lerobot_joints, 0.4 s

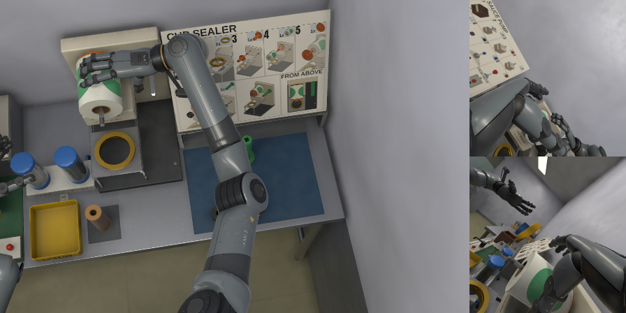R joints 48 44 -8 62 110 -78 -68, 698 -237 1105, 24 54 -80, 22 78 59, 96, tips 17 -23 117, 30 116 117, 6 117 119, -19 117 115. L joints 12 29 -31 125 2 -24 129, 562 7 1204, 28 -95 16, -96 -27 9, 96, tips 17 13 122, 29 -106 123, 6 -107 125, -18 -107 121. Torso joints 719. Base. Camera 15 -227 2228, 32 -16 -93, -44 -90 1
{"right_j1.pos": 47.6, "right_j2.pos": 43.7, "right_j3.pos": -8.3, "right_j4.pos": 62.3, "right_j5.pos": 110.4, "right_j6.pos": -77.7, "right_j7.pos": -68.2, "right_grip.pos": 100, "right_thumb_x.pos": 16.7, "right_thumb_y.pos": -23.0, "right_thumb_z.pos": 116.9, "right_index_x.pos": 30.2, "right_index_y.pos": 116.4, "right_index_z.pos": 117.5, "right_middle_x.pos": 5.6, "right_middle_y.pos": 116.6, "right_middle_z.pos": 118.6, "right_ring_x.pos": -19.0, "right_ring_y.pos": 116.8, "right_ring_z.pos": 115.2, "left_j1.pos": 11.8, "left_j2.pos": 29.3, "left_j3.pos": -31.0, "left_j4.pos": 125.4, "left_j5.pos": 2.0, "left_j6.pos": -24.2, "left_j7.pos": 129.1, "left_grip.pos": 100, "left_thumb_x.pos": 16.8, "left_thumb_y.pos": 12.6, "left_thumb_z.pos": 122.0, "left_index_x.pos": 29.1, "left_index_y.pos": -106.0, "left_index_z.pos": 123.5, "left_middle_x.pos": 5.6, "left_middle_y.pos": -106.9, "left_middle_z.pos": 124.6, "left_ring_x.pos": -18.0, "left_ring_y.pos": -107.0, "left_ring_z.pos": 121.0, "t1.pos": 718.5, "forward.pos": 0.0, "left.pos": 0.0, "turn_left.pos": 0.0}

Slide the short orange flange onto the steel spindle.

{"right_j1.pos": 47.6, "right_j2.pos": 44.4, "right_j3.pos": -7.7, "right_j4.pos": 62.7, "right_j5.pos": 110.7, "right_j6.pos": -78.4, "right_j7.pos": -67.6, "right_grip.pos": 100, "right_thumb_x.pos": 16.5, "right_thumb_y.pos": -23.4, "right_thumb_z.pos": 116.5, "right_index_x.pos": 30.7, "right_index_y.pos": 116.3, "right_index_z.pos": 117.1, "right_middle_x.pos": 5.6, "right_middle_y.pos": 117.1, "right_middle_z.pos": 118.0, "right_ring_x.pos": -18.7, "right_ring_y.pos": 116.7, "right_ring_z.pos": 115.2, "left_j1.pos": 11.7, "left_j2.pos": 29.3, "left_j3.pos": -31.0, "left_j4.pos": 125.4, "left_j5.pos": 2.0, "left_j6.pos": -24.2, "left_j7.pos": 129.1, "left_grip.pos": 100, "left_thumb_x.pos": 16.8, "left_thumb_y.pos": 12.6, "left_thumb_z.pos": 122.0, "left_index_x.pos": 29.1, "left_index_y.pos": -105.9, "left_index_z.pos": 123.5, "left_middle_x.pos": 5.6, "left_middle_y.pos": -106.9, "left_middle_z.pos": 124.6, "left_ring_x.pos": -18.0, "left_ring_y.pos": -107.0, "left_ring_z.pos": 121.0, "t1.pos": 718.5, "forward.pos": 0.0, "left.pos": 0.0, "turn_left.pos": 0.0}
